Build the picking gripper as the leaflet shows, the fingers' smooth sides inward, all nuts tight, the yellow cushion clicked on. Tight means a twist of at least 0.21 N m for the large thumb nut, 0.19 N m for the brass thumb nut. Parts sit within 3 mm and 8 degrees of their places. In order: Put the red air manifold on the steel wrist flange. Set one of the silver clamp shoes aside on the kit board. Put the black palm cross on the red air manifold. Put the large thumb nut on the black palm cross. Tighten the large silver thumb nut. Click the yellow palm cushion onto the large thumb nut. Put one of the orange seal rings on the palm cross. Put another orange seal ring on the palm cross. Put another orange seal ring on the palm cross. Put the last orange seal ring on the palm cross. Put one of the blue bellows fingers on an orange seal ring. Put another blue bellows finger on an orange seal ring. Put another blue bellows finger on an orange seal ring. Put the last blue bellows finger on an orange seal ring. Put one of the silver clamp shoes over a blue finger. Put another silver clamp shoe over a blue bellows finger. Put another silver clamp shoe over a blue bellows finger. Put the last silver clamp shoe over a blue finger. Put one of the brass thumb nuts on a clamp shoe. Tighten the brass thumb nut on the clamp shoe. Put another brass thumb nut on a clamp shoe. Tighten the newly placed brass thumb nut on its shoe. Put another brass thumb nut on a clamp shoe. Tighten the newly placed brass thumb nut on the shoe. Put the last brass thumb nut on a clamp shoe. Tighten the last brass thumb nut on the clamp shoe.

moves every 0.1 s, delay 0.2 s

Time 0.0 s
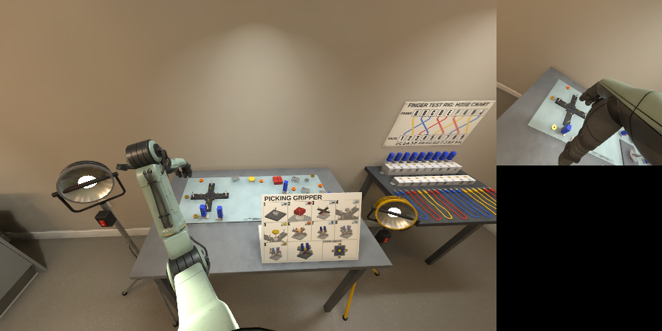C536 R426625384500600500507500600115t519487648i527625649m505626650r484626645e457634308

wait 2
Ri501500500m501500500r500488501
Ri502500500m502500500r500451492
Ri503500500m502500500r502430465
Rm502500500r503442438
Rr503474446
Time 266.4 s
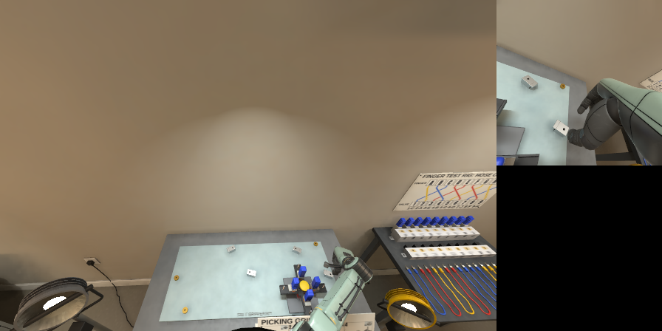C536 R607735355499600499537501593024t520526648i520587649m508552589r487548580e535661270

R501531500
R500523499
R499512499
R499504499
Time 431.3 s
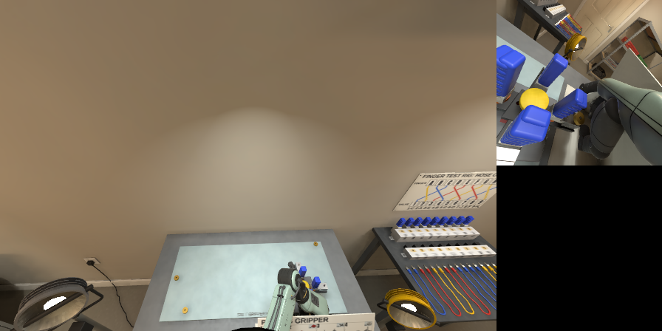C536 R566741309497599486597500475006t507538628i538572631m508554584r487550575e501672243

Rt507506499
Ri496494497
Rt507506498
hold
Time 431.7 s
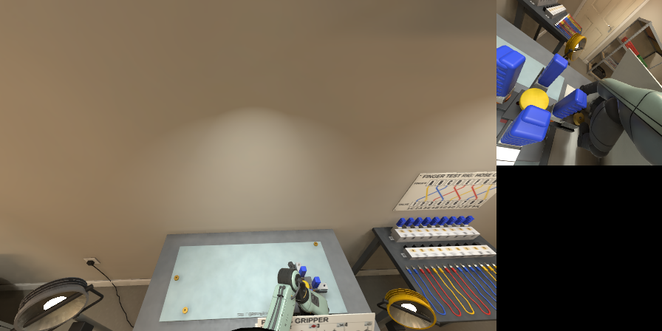C536 R566740309497599486597500475001t510541629i535569630m508554584r487550575e501672243

Rt507506498
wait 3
Rt507506498
Rt505505498i498496498
Rt501499499i500501499
Rt499496500i503504500
Rt500495500i501505500
Rt504496500i497505500
Rt509496500i492505500
Rt512497500i490504500
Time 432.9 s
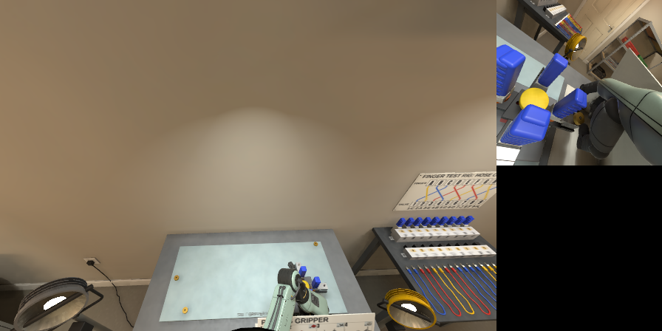C536 R566741309497599486597500475007t509537628i537573630m508554584r487550575e501672243

Rt499500500i501500500
Rt501500500i498501500m500499503r500499502
Rt503499500i495503500m500499505r500498505
Rt505499500i494503500
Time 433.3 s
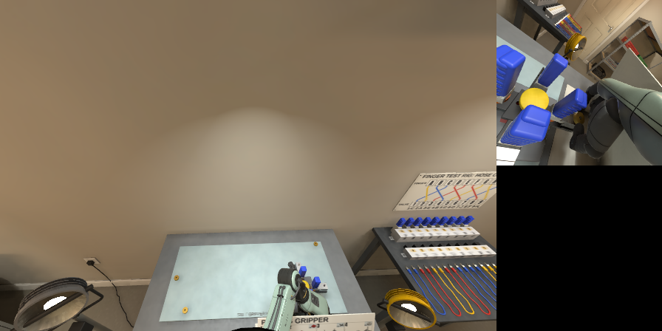C536 R566741309497599486597500475013t519533628i528578630m508554584r487550575e501672243

Rt504503500i497496500
Rt501505500i499495500
Rt501501500i500495500
Rt500499500i500495500
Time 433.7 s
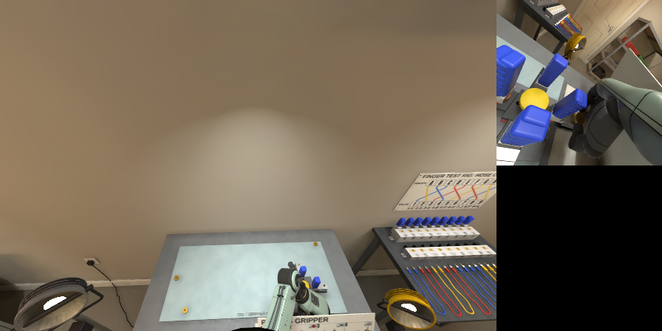C536 R566741309497599486597500475013t521533629i524579631m508553589r487548580e501672243

Ri501495500
Rt501502499i500499499
Rt501506498i500497498m500500497r500501497
Rt501508497i501495497m500500496r500500496
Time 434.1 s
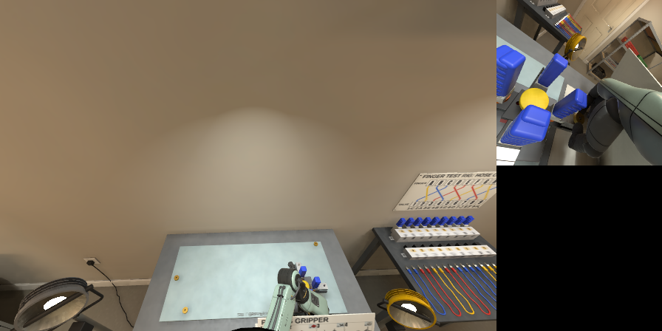C536 R566741309497599486597500475010t522533629i524573631m508553589r487548580e501672243

hold
Rt501508497i501493497m500500496r500500497
Rm500500496r500500497
Rm500500496r500500497
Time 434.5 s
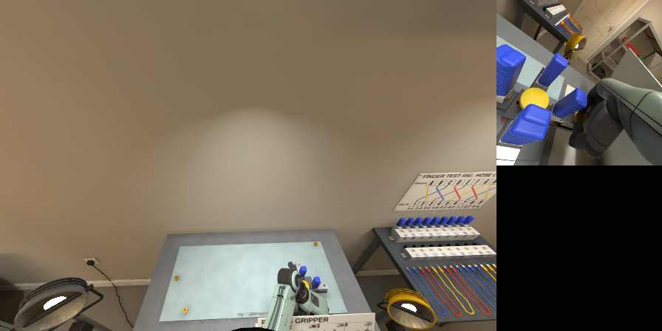C536 R566741309497599486597500475008t522536628i524573630m508553585r487548576e501672243

Rm500500496r500501497
Rm500500496r500501497
hold
Rm500501497r500501497
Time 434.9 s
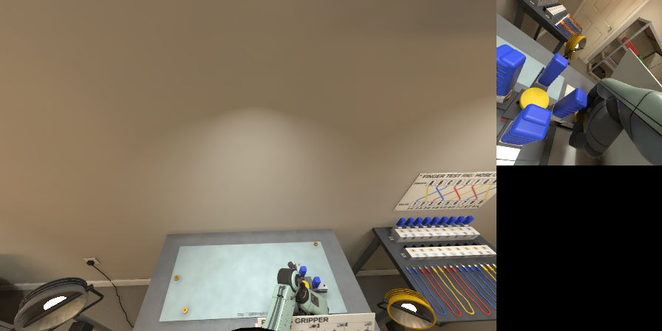C536 R566741309497599486597500475008t522536629i524573630m508553580r487549572e501672243

hold
hold
Rr500502498
hold
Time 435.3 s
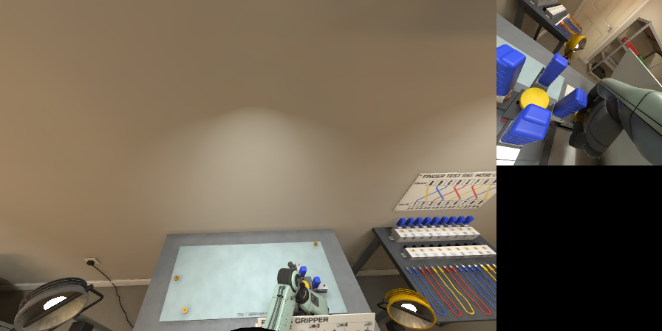C536 R566741309497599486597500475008t522536629i524573630m508554576r486550569e501672243

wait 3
Rt501505498i501496498m500500501r500500501
Rt500499500i500504500m500500503r500499502
Rt499498500i501505500r500499503
Rt495498500i505503500m500500503r500499503
Rt490500500i510499500m500500503
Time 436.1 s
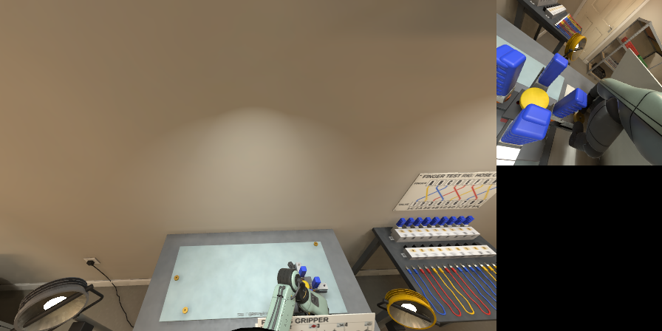C536 R566741309497599486597500475010t522535629i524575630m508554578r487551568e501672243

Rt487503500i512495500r500500502
Rt490505500i508494500m500500502
Rt497507499i502493499r500500502
Rt504509498i496491497m500500501
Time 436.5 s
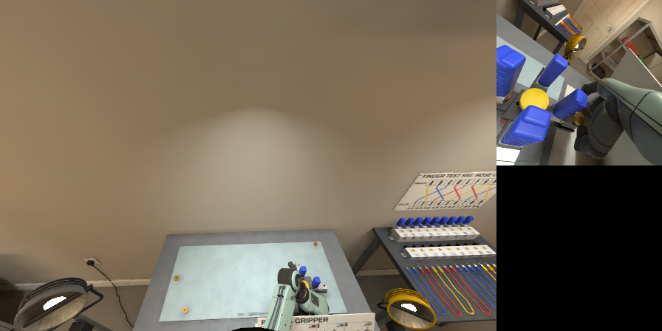C536 R566741309497599486597500475009t510536629i536574630m508554581r486551571e501672243

Rt507510497i494490496m500500501
Rt508507498i495493497
Rm500500501r500500501
Rt508505498i495494497
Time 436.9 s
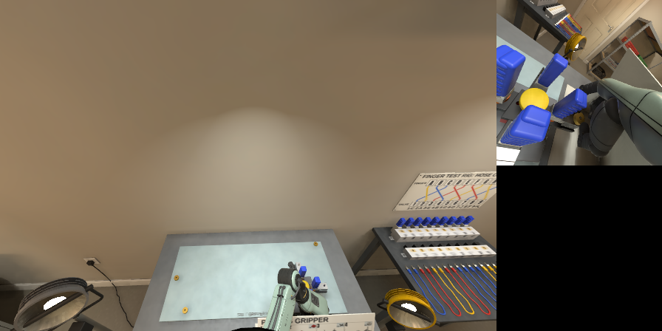C536 R566741309497599486597500475000t509541628i535568630m508554583r486551573e501672243

Rt509505497i494494496
Rt510505497i494495496m500500501
Rt512506497i495494496
Rt512506497i496494496
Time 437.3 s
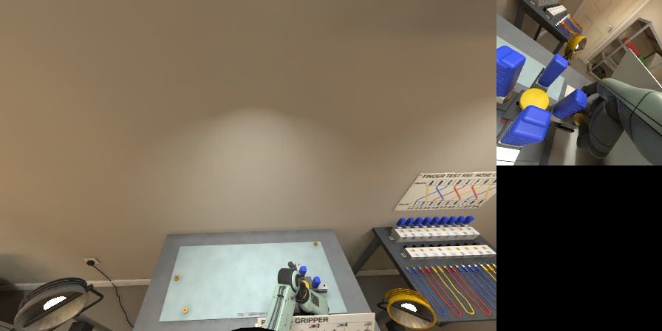C536 R566741309497599486597500475003t510540628i532570631m508554583r486551574e501672243

Rt511506497i496494497
Rt510507497
Rt507497500i498502500
Rt507496500i500506500
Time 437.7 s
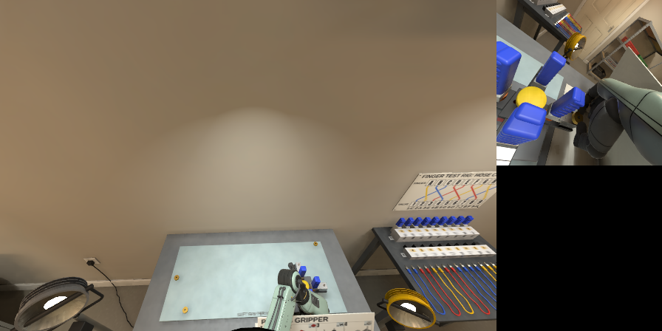C536 R566741309496599486597500475005t515539628i525571630m508554584r486551574e501672243

Rt506496500i500506500
Rt500498500i503503500
Rt493500500i508500500
Rt488502500i512496500
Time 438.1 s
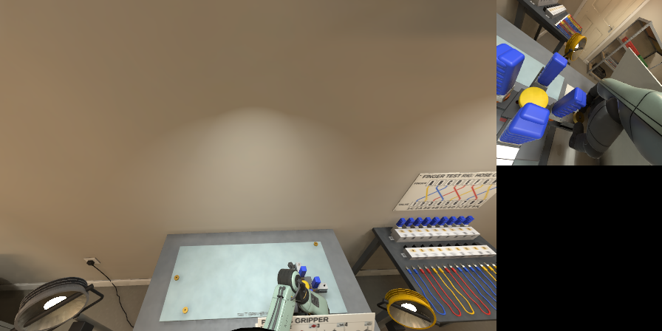C536 R566741309497599486597500475012t521534628i524577630m508554584r486551574e501672243

Rt488504500i510495500
Rt494505500i504494500
Rt502508499i498492499
Rt507510498i495490497
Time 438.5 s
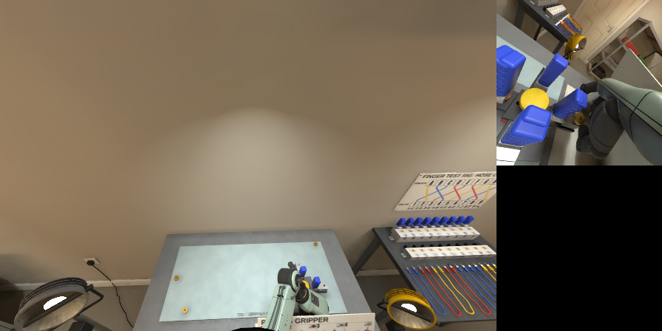C536 R566741309497599486597500475008t508537628i537573630m508554584r486551574e501672244

Rt508508498i495492497
hold
Rt507506498i495494497
Rt507506498
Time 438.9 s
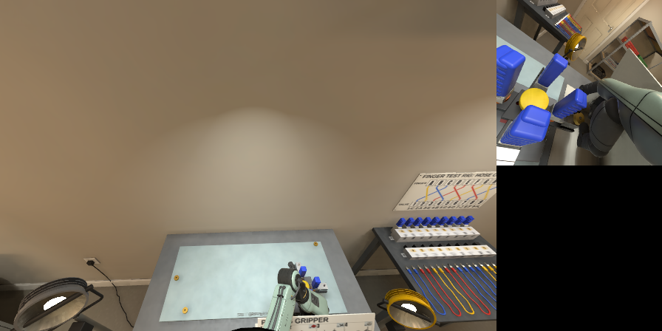C536 R566741309497599486597500475001t510541629i535568630m508554584r486551574e501672243

Rt508506497i495494496
Rt509506497
Rt510506497i496494496
Rt510506497i496494496
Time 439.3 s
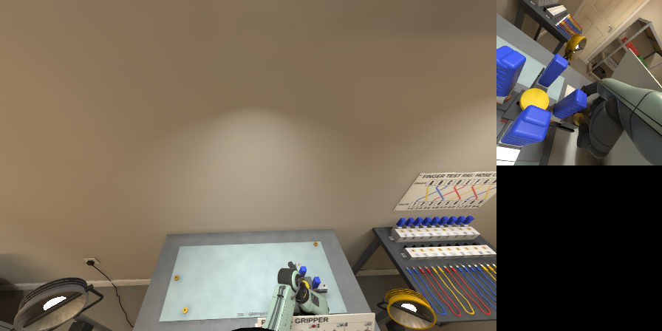C536 R566741309497599486597500475002t510540629i533570631m508554584r486551574e501672243

Rt510506497
Rt507507497
Rt504503499i499497498
Rt503498500i501502500
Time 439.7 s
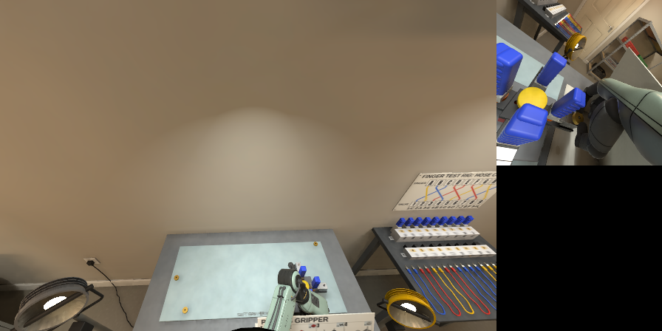C536 R566741309496599486597500475004t514539628i530571630m508554584r486551574e501672243

Rt502496500i502505500
Rt503496500i500505500
Rt504497500i497504500
Rt506498500i495502500
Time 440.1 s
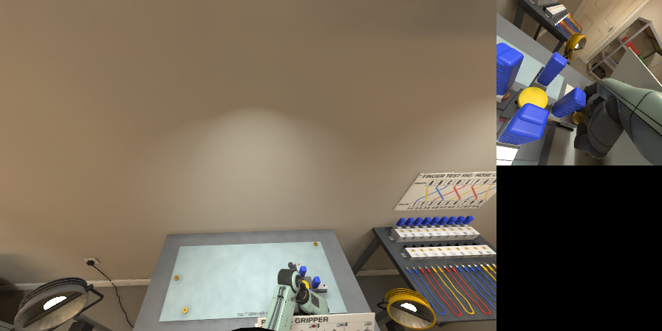C536 R566741309496599486597500475009t514536628i531575630m508554584r486551574e501672243

Rt506499500i495501500
Rt499500500i501500500
Rt501500500i499502500m500499504r500499503
Rt502499500i497502500m500499505r500498505
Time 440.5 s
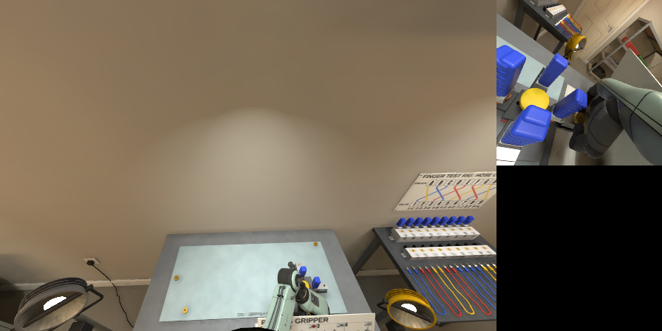C536 R566741309497599486597500475013t521533628i525577630m508554584r486551574e501672243

Ri497502500r500498505
R500500500500499500500t502498500i498503500
R500500500499497500500
R500500500498494500500
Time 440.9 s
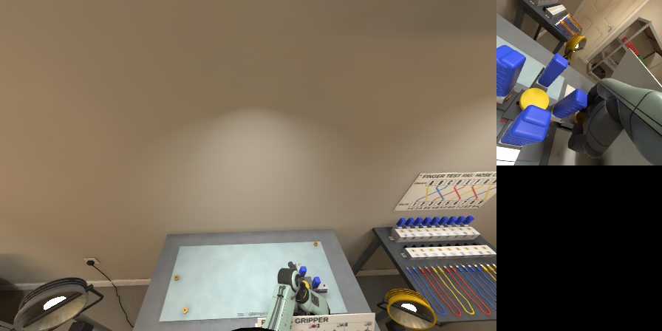C536 R566741309497599486597500475014t522533628i524580630m508553589r487549579e501672243

R500500500497491501500
R501500500496489501500
R501499501495488500500
R500499501496488500500
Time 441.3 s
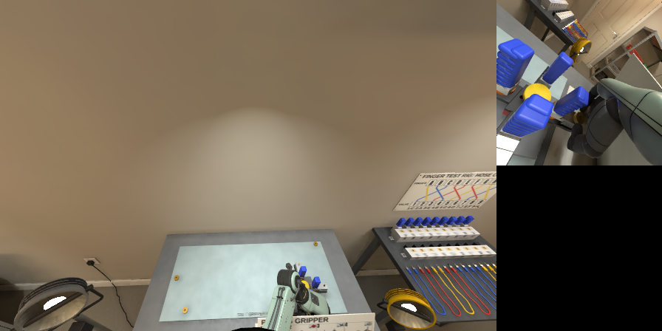C536 R566741309497598482599500486017t523531628i523582630m508553589r487548579e500672242

R500500500496490500500
R500500500497492500500
R500500500498494500500
R500500500499497500500
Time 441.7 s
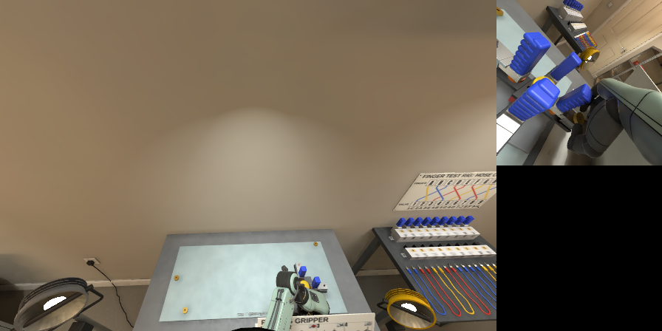C536 R566740309501597475600500502017t523531628i523582630m508553589r487548579e500672241

hold
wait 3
Rt500502500i500498500
Rt500505500i501495500
hold
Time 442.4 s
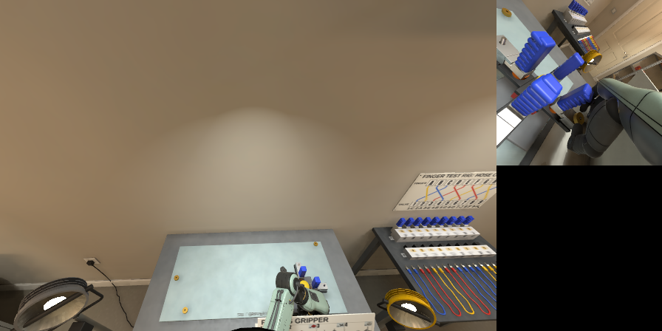C536 R566740309502597474600500506017t523531628i523582630m508553589r487548579e499672240

Rt500498500i501495500
Ri500495500
Ri500495500
Ri500495500
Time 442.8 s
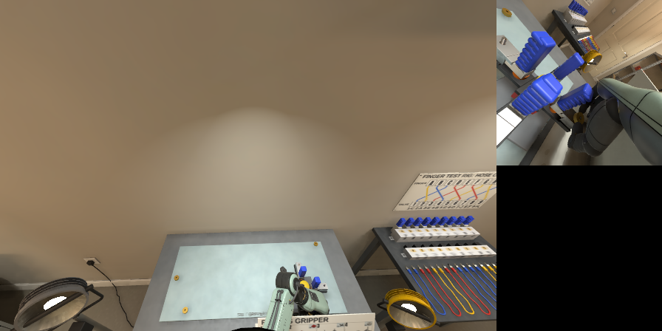C536 R566740309502597474600500506012t523533628i524576630m508553589r487548579e500672240

Rt500503499i501497498
R499500500500499500500t500509498i501493496m500500497r500500497
Rt501514495i502489493m500500496r500500496
Ri502488494
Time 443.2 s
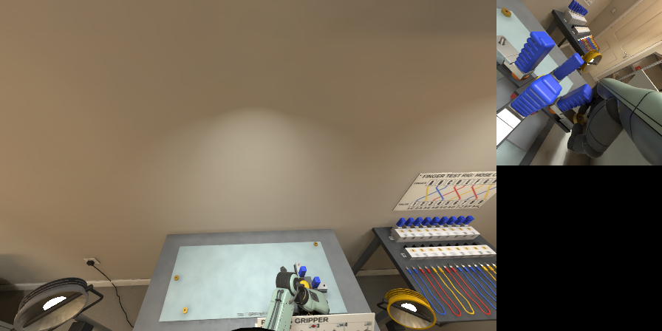C536 R566740309502597474600500506011t523533628i524572630m508553589r487548579e499672240

R500500500t501512495i503487493m500500496r500500497
Rm500500496r500500497
Rm500500496r500500497
Rm500500496r500501497
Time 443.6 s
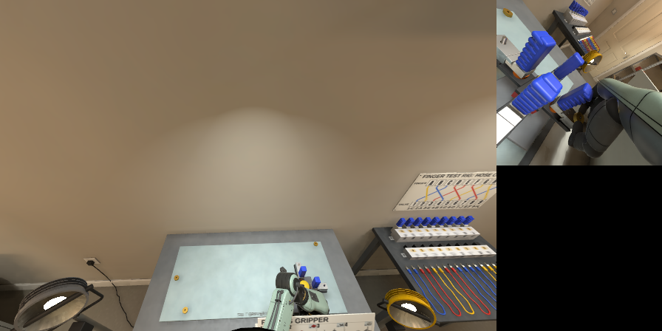C536 R566740309502597474600500507008t523536628i525573630m508553583r487549575e499672240

Rm500500496r500501497
hold
Rm500501497r500501497
hold
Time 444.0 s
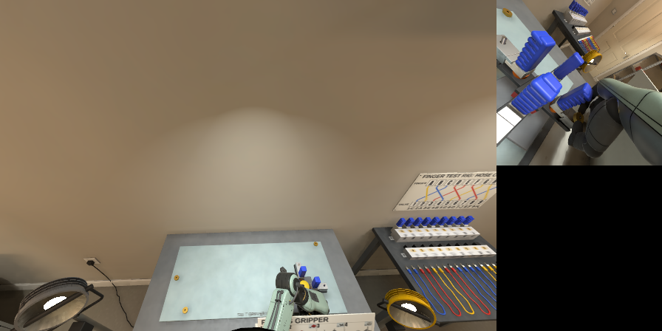C536 R566740309502597474600500507008t523536628i525573630m508553578r487550571e499672240

hold
R501501501500501500500r500502499
R501501501500506500500
R500500501500511500500
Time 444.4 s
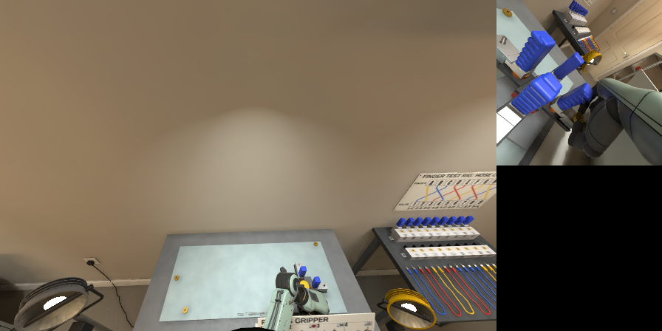C536 R566740309502597474600500506008t523536628i525573630m508554576r486550568e499672240

R500500500500513500500
R501501500500514500500
R500500500499514500500t502510495i501488494
R500500500499513500500t503512494i501487493
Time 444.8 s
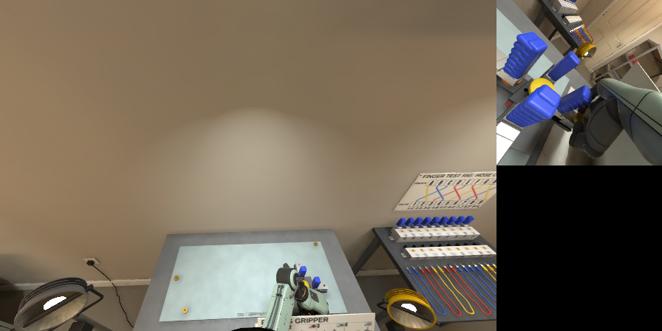C536 R566740309498597475599500490008t522536628i526573630m508554576r486552568e501672244

hold
R500500499500503501500
R500500499
hold
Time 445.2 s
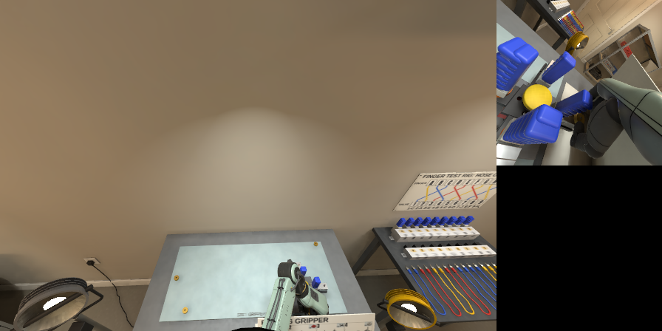C536 R566740309495597475597499476008t520536628i525573630m508554576r486552568e503672249

hold
Rt503508497i501490496
Rt501502499i500497499
Rt500499500i500501500
hold
Rt500499500i500501500
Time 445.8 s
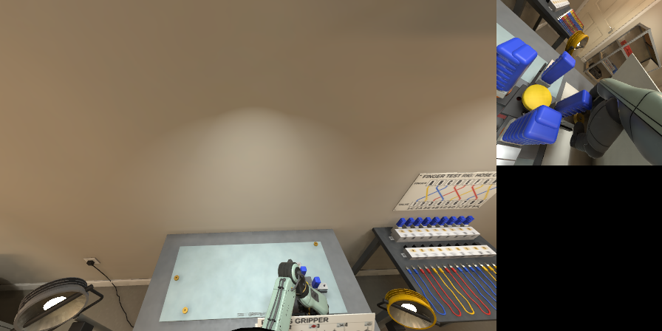C536 R566740309494597475597500476009t520536629i524573630m508554576r486552568e503672249

Rt500499500i500501500
Rt500496501i500503500
Rt501492501i499509500m500499504r500498504
Rt502491501m500498508r500499506
Rt502497499i499506500m500498509r500499506
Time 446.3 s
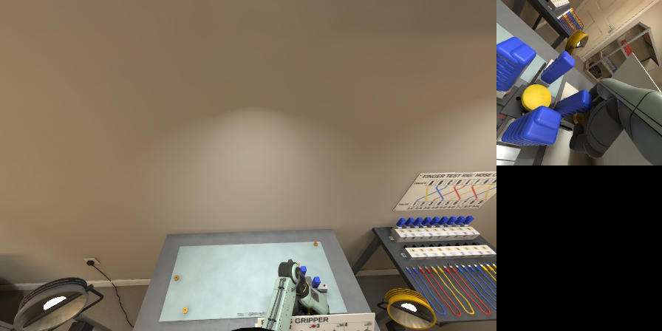C536 R566740309494597475597500475014t520532629i524576630m508554576r486552568e503672249

Rt501502499m499500507r500499506
Rt501503499m499501505r500498505
R499498500m500501504r500498505
R497491501
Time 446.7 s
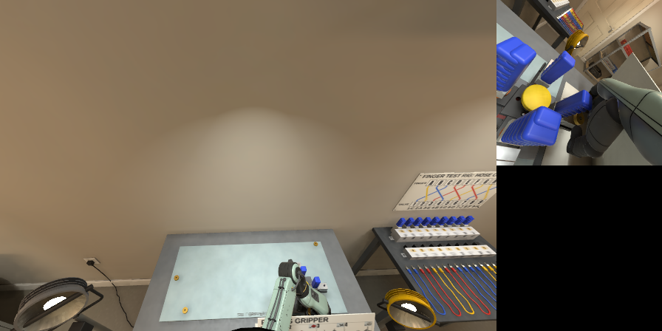C536 R566740309494597475597500475021t522528629i523584630m508552586r487550576e503672249

R491484501500499500500
R478482503500498500500
R465484504501496500500
R455487506501494500500
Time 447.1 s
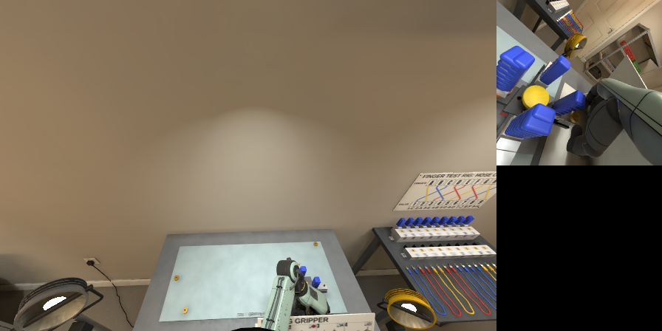C536 R563736309494597475597500476021t522528629i523584630m508553589r487548580e503672248

R449491507502493500500
R447494508502491500500
R447496509502490501500
R447497509502490502500
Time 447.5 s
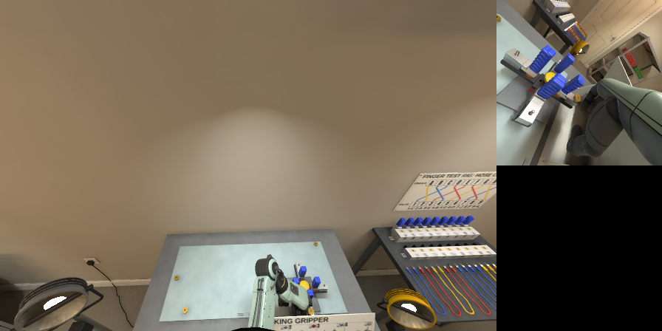C536 R543730312498597477599498486021t522528629i523584630m508553589r487548580e500672241

R447498509503489502500
R447499510503488502500
R447499510503488502500
R447499512503487502500
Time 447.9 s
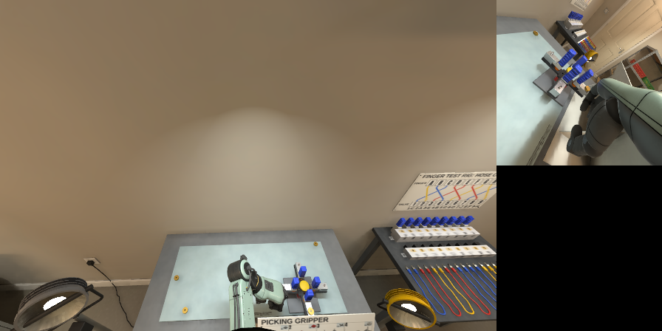C536 R520729316502598481600498502021t522528629i523584630m508553589r487548580e500672237

R447500512503486502500
R447501512503486502500
R447501513503486503500
R447500514504485503500
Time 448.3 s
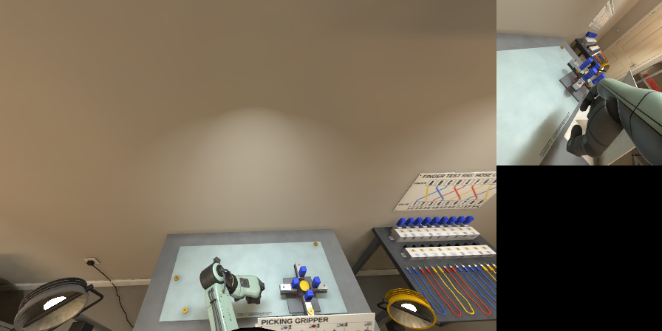C536 R497729321505599486597498522021t522528629i523584630m508553589r487548580e500672239

R448501514504484503500
R448501514503484503500
R448502515503484504500
R448502516504483504500
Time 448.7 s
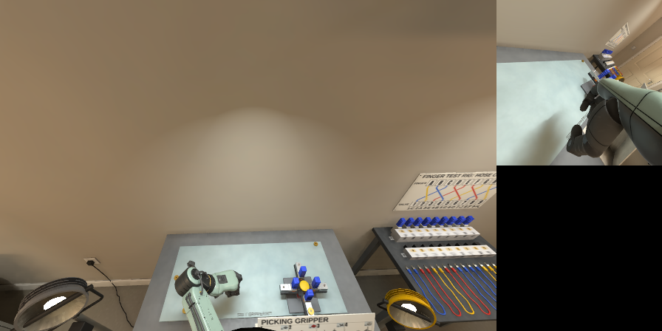C536 R474729328505600493590498544021t522528629i523584630m508553589r487548580e497672244

R449502516504483504500
R450503516503483504500
R450504517503482504500
R449505518503482505500
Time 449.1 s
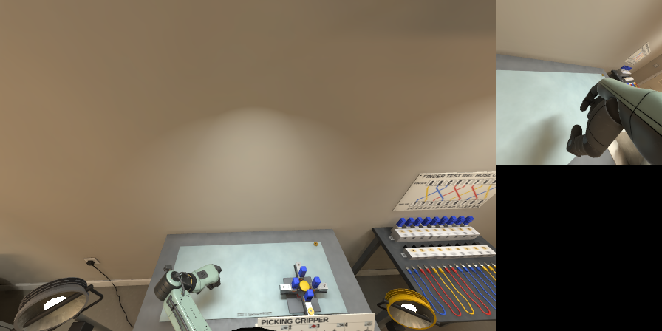C536 R452730335503600499576499565021t522528629i523584630m508553589r487548580e491672250

R450506518503482505500
R451507519503482505500
R452509519503482505500
R453513519503482506500
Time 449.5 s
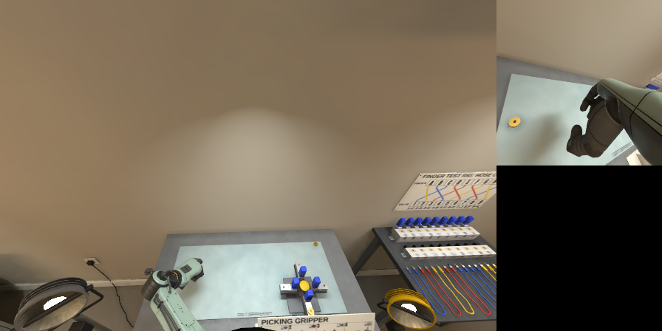C536 R430732342497600503556499583021t522528629i523584630m508553589r487548580e483670256

R456518518502482506500
R464527515502485505500
R473534512501489504500
R484538507501493503500
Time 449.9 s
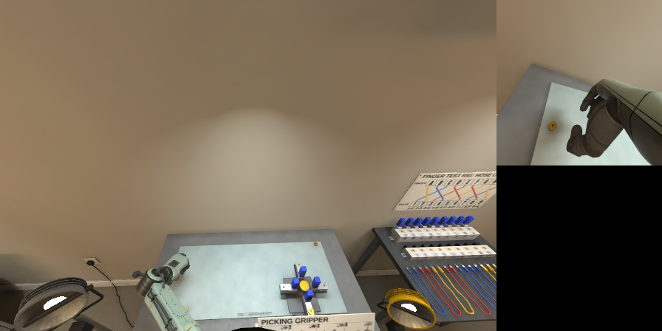C536 R410739350490599504533500594021t522528629i523584630m508553589r487548580e475667262

R494538504
R500533501
R501523500
R501512500
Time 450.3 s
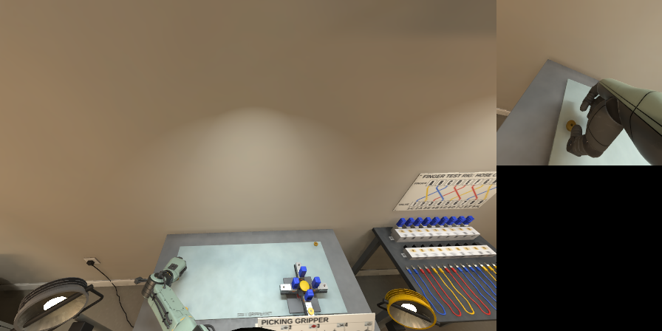C536 R404755353487599503525500597021t522528629i523584630m508553589r487548580e468663269

hold
hold
hold
hold
R500507500
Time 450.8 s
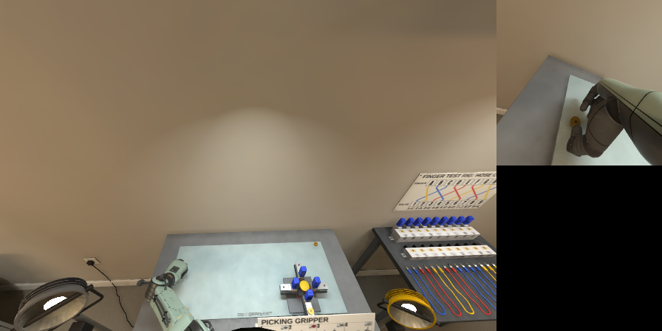C536 R404760353487599504525500597021t522528629i523584630m508553589r487548580e465661271

R500514500
R500515500
R500511501
R500506500
